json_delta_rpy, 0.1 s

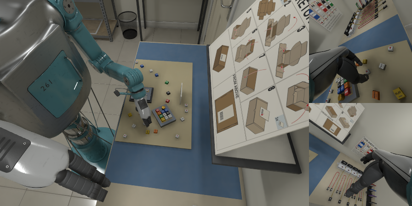R 472 -287 529, 0 0 -100, 100 0 0, 96, tips 15 -12 123, 21 106 124, 4 106 125. L 426 69 47, 0 0 -100, -74 68 0, 21, tips 15 -22 124, 15 -71 125, 7 -43 74. Base. Camera 628 -307 818, -20 52 -83, 95 32 -3

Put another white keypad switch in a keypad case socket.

{"left": {"position": {"x": -0.5, "y": 0.2, "z": -3.6}}}
